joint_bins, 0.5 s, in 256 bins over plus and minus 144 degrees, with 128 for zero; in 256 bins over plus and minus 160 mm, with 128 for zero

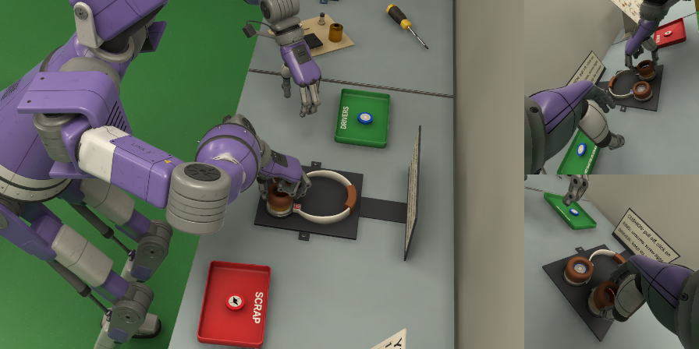R joints -48 147 62 129 43 -63 93, 448 -27 59, -1 0 -100, 94 34 -1, 48, tips 15 15 124, 24 78 125, 7 79 125, -10 43 56. L joints 136 75 -109 127 86 -47 8, 448 195 127, 0 0 -100, -70 71 0, 56, tips 15 -11 124, 24 -82 125, 6 -82 125, -10 -40 66. Torso joints 370. Base. Camera 556 -1113 1274, -9 68 -73, 99 17 3

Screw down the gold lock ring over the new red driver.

126 128 129 127 126 127 128 89 128 128 128 128 128 128 128 128 128 128 128 128 128 128 128 128 128 128 128 149 128 128 128 128 128 128 128 128 128 128 128 128 128 128 128 128
